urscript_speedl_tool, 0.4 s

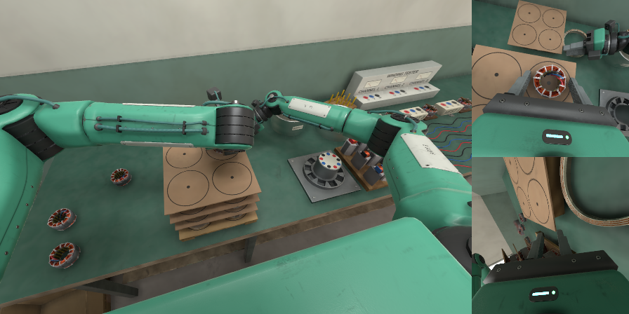R -15 531 560, -79 57 -22, 55 82 15, 28. L -39 392 390, -18 77 62, 96 1 26, 80. Base. Head -16 50. Camera 612, 0 77 64, 100 0 0

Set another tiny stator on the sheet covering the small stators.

speedl(in_tool([0.000, 0.000, 0.000, 0.00, 0.00, 0.00]), a=5) # right
rq_move(190) # right
speedl(in_tool([0.066, -0.013, -0.068, 0.00, 0.00, 0.00]), a=5) # left
rq_move(70) # left
set_base([0.000, 0.000, 0.000])
set_head([0.00, 0.00])
